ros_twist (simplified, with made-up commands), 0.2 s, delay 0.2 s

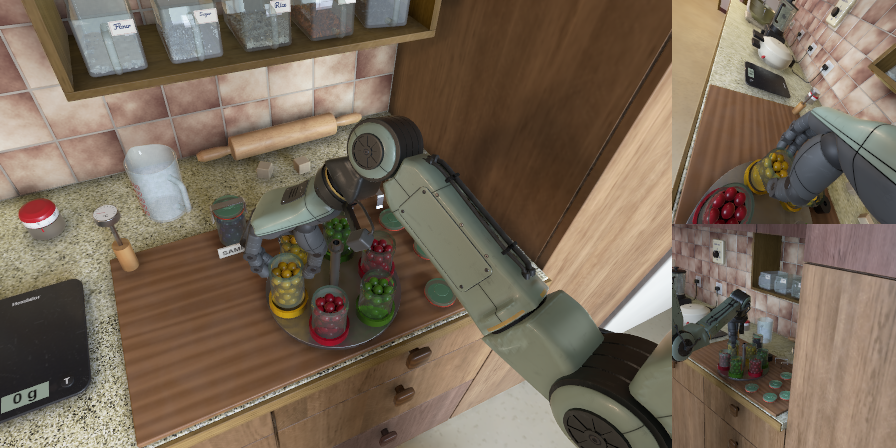R 569 172 119, 0 0 -100, 65 76 0, 47, tips 20 23 149, 31 88 150, 8 89 150, -13 52 68. Base. Camera 185 336 654, 58 -38 -73, -51 -86 4

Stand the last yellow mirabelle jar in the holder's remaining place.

twist: {linear: {x: -0.005, y: 0.002, z: -0.050}, angular: {x: 0.06, y: -0.02, z: 0.00}}
gripper: {position: 0.032}
thumb: {thumb_x: 0.000, thumb_y: 0.000, thumb_z: 0.000}
index: {index_x: 0.000, index_y: 0.000, index_z: 0.000}
middle: {middle_x: 0.000, middle_y: 0.000, middle_z: 0.000}
ring: {ring_x: 0.000, ring_y: 0.000, ring_z: 0.000}
cmd_vel: {linear: {x: 0.000, y: 0.000}, angular: {z: 0.00}}
